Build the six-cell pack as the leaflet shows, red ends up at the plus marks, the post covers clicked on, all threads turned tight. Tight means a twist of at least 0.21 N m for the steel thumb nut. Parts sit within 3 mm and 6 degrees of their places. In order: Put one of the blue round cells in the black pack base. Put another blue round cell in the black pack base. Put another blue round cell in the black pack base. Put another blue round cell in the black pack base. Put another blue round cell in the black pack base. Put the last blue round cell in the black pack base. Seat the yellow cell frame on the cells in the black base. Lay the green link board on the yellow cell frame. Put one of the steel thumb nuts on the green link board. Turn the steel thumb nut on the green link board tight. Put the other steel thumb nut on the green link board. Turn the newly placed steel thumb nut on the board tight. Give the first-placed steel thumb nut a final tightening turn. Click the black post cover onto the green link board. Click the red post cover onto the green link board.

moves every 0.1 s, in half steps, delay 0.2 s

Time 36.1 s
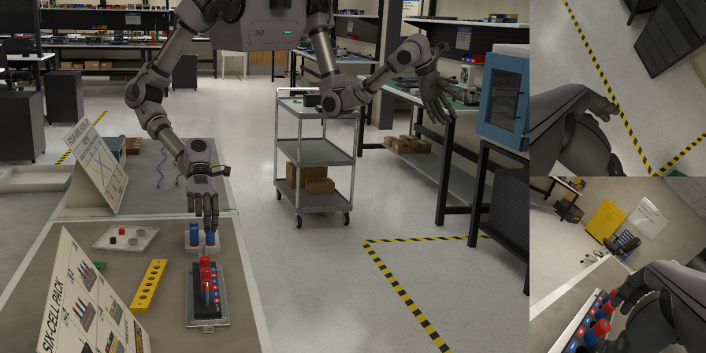C517 R468633588504594466519466408042t515518625i523575625m505575625r489540566l473537559e410565678 L648570683553559439487434426096t515512623i526395624m505394625r484394622l460398603e564575725

R490506603527542465500
R487508601526538464500
R488512599524536463500
R491528575518526471500
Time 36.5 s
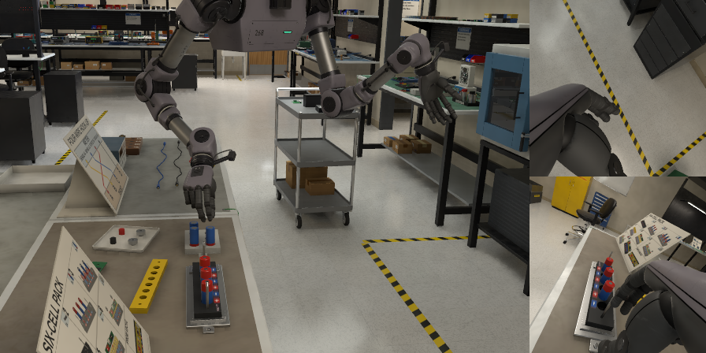C517 R466634611519596479481483403042t515518625i523575625m505575625r489540566l473537559e413562699 L648570683553559439487434426096t515512623i526395624m505394625r484394622l460398603e564575725

R494544550511516481500
R496542522504506491500
R497532508502502497500
R500518500
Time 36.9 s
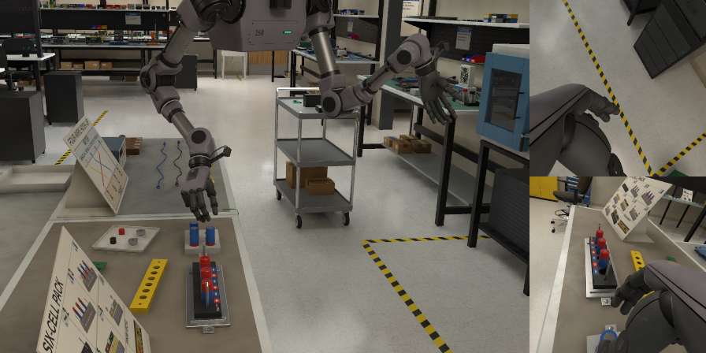C517 R465641626533593485462499407042t515518625i523575625m505575625r489540566l473537559e415557711 L648570683553559439487434426096t515512623i526395624m505394625r484394622l460398603e564575725

R501506498
hold
hold
R500506500
R500514500
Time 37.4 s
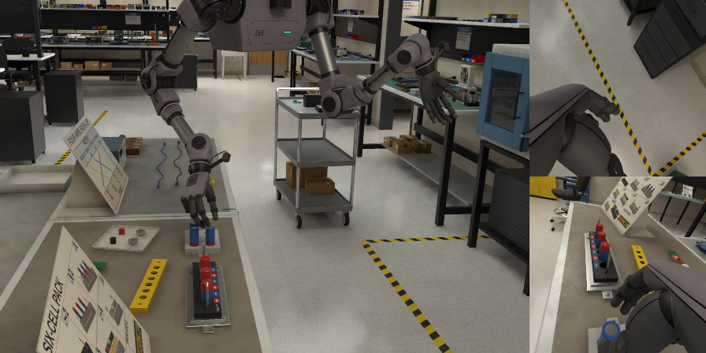C517 R465644626534593486462500407042t515518625i523575625m505575625r489540566l473537559e416558710 L648570683553559439487434426096t515512623i526395624m505394625r484394622l460398603e564575725

R500526500
R498532499
R498528499
R500518500
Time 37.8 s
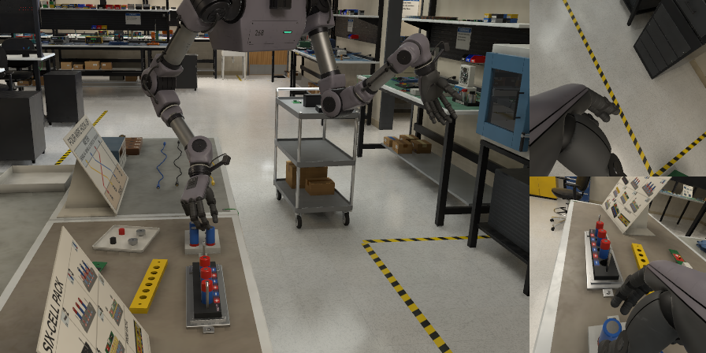C517 R465647626534593486462500407042t515518625i523575625m505575625r489540566l473537559e416559709 L648570683553559439487434426096t515512623i526395624m505394625r484394622l460398603e564575725

hold
R500502500
hold
hold
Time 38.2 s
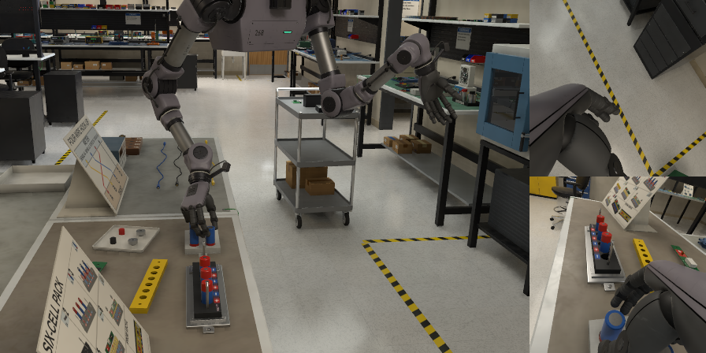C517 R465651626534593486462500407042t515518625i523575625m505575625r489540566l473537559e417561707 L648570683553559439487434426096t515512623i526395624m505394625r484394622l460398603e564575725

Rt500502500i500499500m500498500
Rt500506500i500496500m500494500
Rt500509500i499492500m500491500
Rt500511500i499490500m500490500
Rt500510500i499489500m500494500
Rt500504500i500496500m500494500
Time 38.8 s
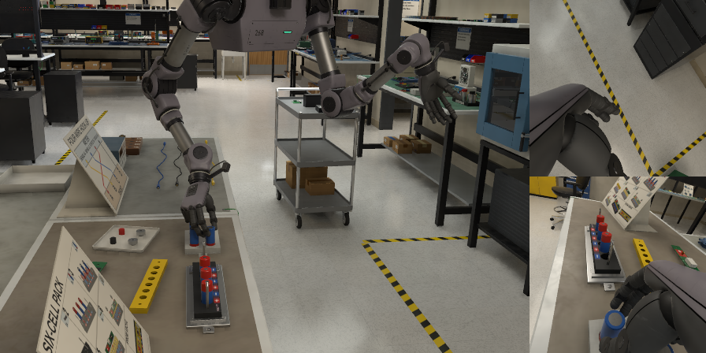C517 R465651626534593486462500407032t515523625i523572625m505570626r489540566l473537559e417561707 L648570683553559439487434426096t515512623i526395624m505394625r484394622l460398603e564575725

Rt500501499i500501500m500498499
Rt500506498i500499499m500497498r500500499l500500499
Rt501510497i500496499m500496498r500500497l500500497
Rt501508498i500496499m500496499
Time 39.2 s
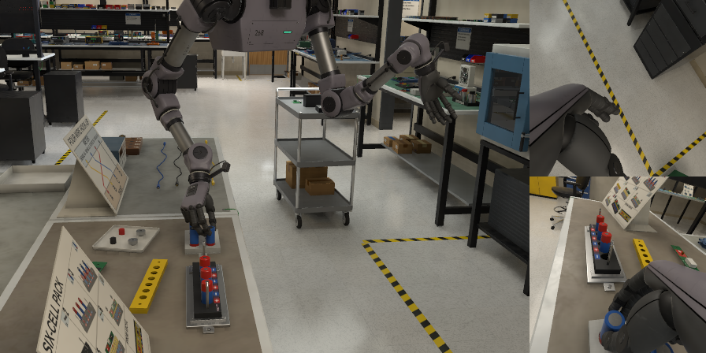C517 R465651626534593486462500407022t515528625i522566625m505564626r489540566l473537559e417561707 L648570683553559439487434426096t515512623i526395624m505394625r484394622l460398603e564575725

R500498500r500500497
R500486500r500500497l500500498
R500470500l500500498
R500442500r500500497l500500498
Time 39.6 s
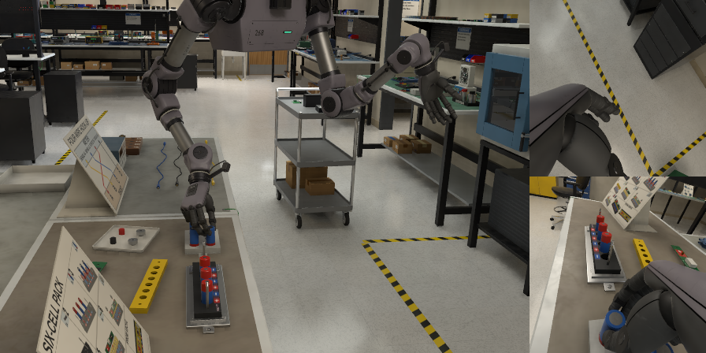C517 R465651626534593486462500407020t515529624i522565625m505564626r489540563l473537556e417561707 L648570683553559439487434426096t515512623i526395624m505394625r484394622l460398603e564575725

R500418500t501508498m500495498l500501498
R501402491500504500500t501509498i500496499r500501497l500501498
R501404474500512500500t501510498i500495499m500494498l500501498
R503430441500528500500t501511497r500501498l500501498
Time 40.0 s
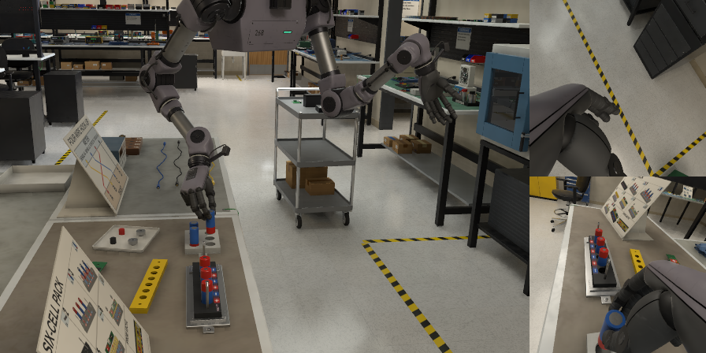C517 R465637626534593486462500408020t515529624i522565625m505564626r489540559l473538554e415556712 L648570683553559439487434426096t515512623i526395624m505394625r484394622l460398603e564575725

R505460410500544500500r500501498
R507484394499552502500l500501499
R506494389499556502500r500501499l500501499
R505500386499556502500
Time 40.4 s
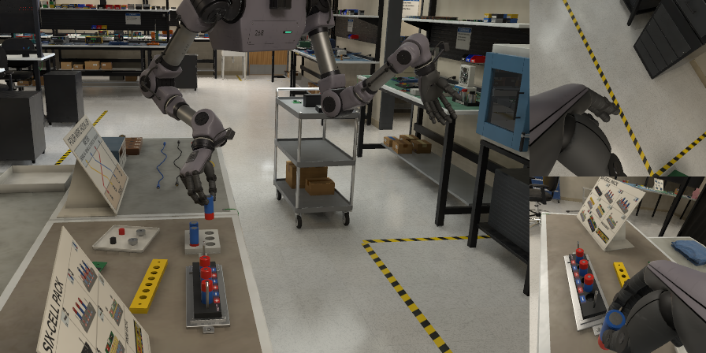C517 R465624611530593479441501419019t515530624i522565625m505564626r488542556l472539551e416559707 L648570683553559439487434426096t515512623i526395624m505394625r484394622l460398603e564575725

R504504387498554503500
R504526402499546504500
R503552421499538502500
R501572454499524502500
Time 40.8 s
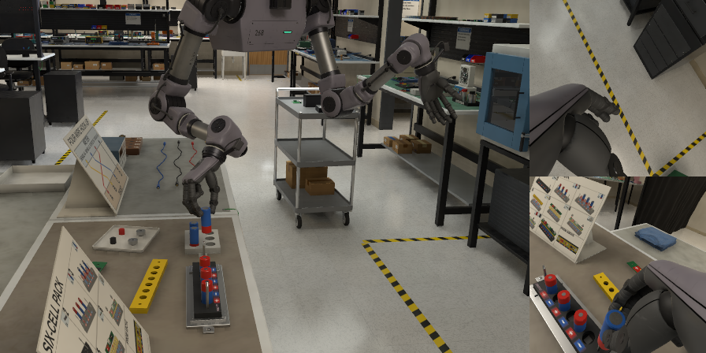C517 R466625587519593468414500448019t515530624i522565625m505564626r488543556l472540551e427574684 L648570683553558439487434426096t515512623i526395624m505394625r484394622l460398603e564575725

R498580482
R500566497
R498542499
R500520497
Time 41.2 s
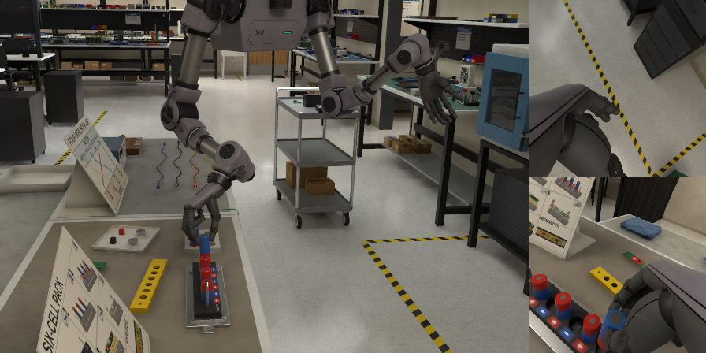C517 R466640579514593466408499461019t515530624i522565625m505564626r488543556l472540551e438579672 L648570683553559439487434426096t515512623i526395624m505394625r484394622l460398603e564575725

R500506500
hold
hold
R501500498500500503500
